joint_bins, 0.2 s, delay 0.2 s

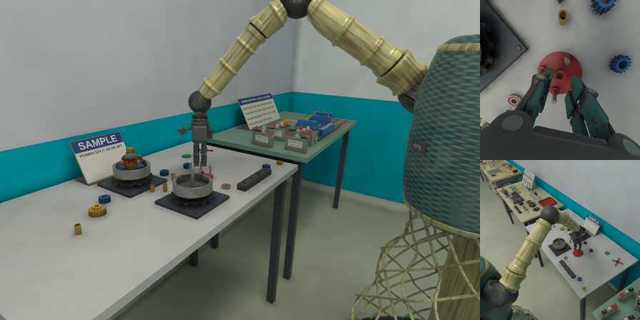R joints 128 13 -4 88 -9 -39 -8, 820 -389 79, 0 -1 -100, 4 -100 1, 31. Torso joints 634. Base. Camera 715 767 483, -4 -94 -33, -100 3 3

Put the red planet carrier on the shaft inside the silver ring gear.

122 128 129 127 128 133 128 71 128 128 128 128
